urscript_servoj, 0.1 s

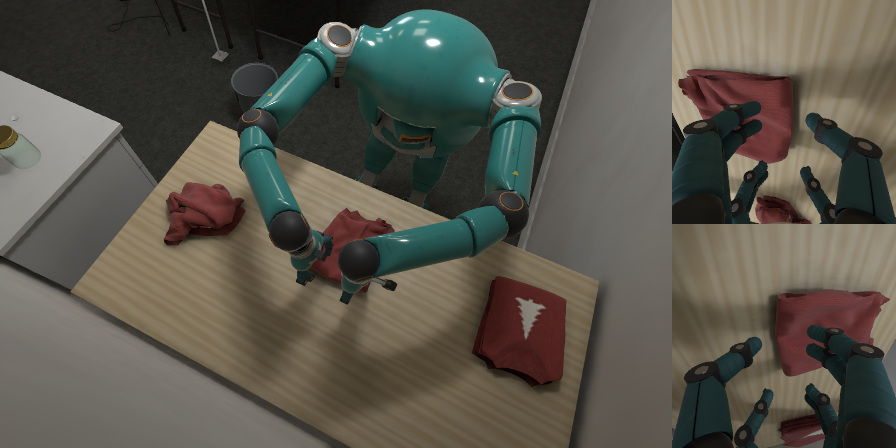R joints 116 38 -61 62 96 -103 -127, 590 -45 90, -18 12 -98, -98 0 18, 49, tips 0 -34 145, 12 33 147, -12 33 147. L joints 124 39 -77 61 -74 99 49, 588 55 93, -18 -4 -98, 98 -3 -18, 49, tips 0 33 146, 12 -33 146, -12 -33 147. Torso joints 334. Base. Camera 868 126 950, -41 -18 -90, -43 90 1
servoj([2.0276, 0.6560, -1.0583, 1.0851, 1.6750, -1.8027, -2.2217]) # right
rq_move(155) # right
set_thumb([0.000, -0.034, 0.145]) # right
set_index([0.012, 0.033, 0.147]) # right
set_middle([-0.012, 0.033, 0.147]) # right
servoj([2.1656, 0.6874, -1.3363, 1.0724, -1.2903, 1.7289, 0.8616]) # left
rq_move(156) # left
set_thumb([0.000, 0.033, 0.146]) # left
set_index([0.012, -0.033, 0.146]) # left
set_middle([-0.012, -0.033, 0.147]) # left
set_torso([0.334])
set_base([0.000, 0.000, 0.0000])

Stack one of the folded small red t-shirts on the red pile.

servoj([1.9822, 0.6364, -1.0410, 1.0274, 1.7088, -1.8043, -2.2563]) # right
rq_move(164) # right
set_thumb([0.000, -0.033, 0.145]) # right
set_index([0.012, 0.032, 0.147]) # right
set_middle([-0.012, 0.032, 0.147]) # right
servoj([2.1435, 0.6268, -1.3602, 0.9929, -1.2812, 1.7700, 0.8402]) # left
rq_move(165) # left
set_thumb([0.000, 0.032, 0.146]) # left
set_index([0.012, -0.032, 0.146]) # left
set_middle([-0.012, -0.032, 0.147]) # left
set_base([0.000, 0.000, 0.0001])
